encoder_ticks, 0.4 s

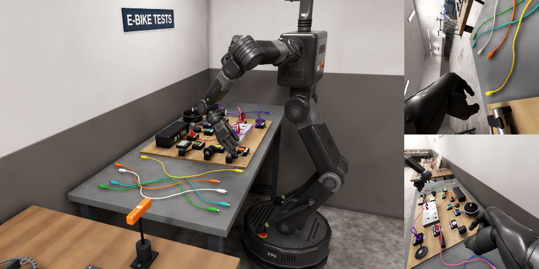R joints 68 49 -55 82 116 -81 -12, 461 -186 1114, -46 34 -82, 60 80 0, 10, tips 15 29 124, 15 65 126, 7 43 74, -10 40 66, -21 39 59. L joints -37 100 -12 104 83 -91 128, 109 541 904, -51 -30 -81, 50 -86 0, 10, tips 15 -29 125, 15 -64 126, 6 -44 74, -10 -40 66, -21 -39 60. Torso joints 388. Base. Camera -367 1609 1421, 47 -81 -35, -87 -50 -2
2821,2603,1418,2981,3370,1122,1910,10,15,29,124,15,65,126,7,43,74,-10,40,66,-21,39,59,1629,3188,1916,3237,2997,1015,3501,10,15,-29,125,15,-64,126,6,-44,74,-10,-40,66,-21,-39,60,388,0,0,2048

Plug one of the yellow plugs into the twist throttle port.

2821,2603,1418,2981,3370,1122,1910,10,15,30,124,15,65,126,7,43,73,-10,40,66,-21,39,59,1571,3079,1999,3139,2978,968,3474,10,15,-29,125,15,-64,126,6,-44,74,-10,-40,66,-21,-39,59,388,0,0,2048
